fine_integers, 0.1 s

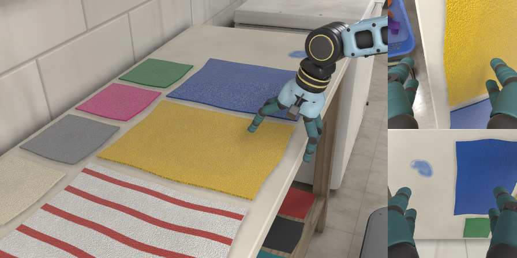R 507 16 280, 0 0 -100, 0 100 0, 112, tips 19 -66 131, 19 66 131, -19 66 131, -19 -66 131. L 393 470 53, 34 -1 -94, 94 -2 34, 107, tips 19 61 131, 19 -62 131, -19 -62 131, -19 62 131. Camera 192 1217 536, 41 -75 -51, -89 -44 -6
50683,1621,27959,13,-31393,33,11170,1858,-6583,13116,1857,6567,13122,-1857,6567,13122,-1857,-6567,13122,39272,47011,5293,20537,20103,3523,10681,1858,6133,13118,1857,-6168,13121,-1857,-6165,13122,-1857,6169,13121

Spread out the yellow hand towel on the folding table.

50647,1634,27977,16,-31409,25,11170,1858,-6583,13116,1857,6567,13123,-1857,6567,13123,-1857,-6567,13123,38333,47023,2035,19927,19490,4494,9074,1858,5180,13320,1857,-4719,13422,-1857,-4716,13423,-1857,4719,13422
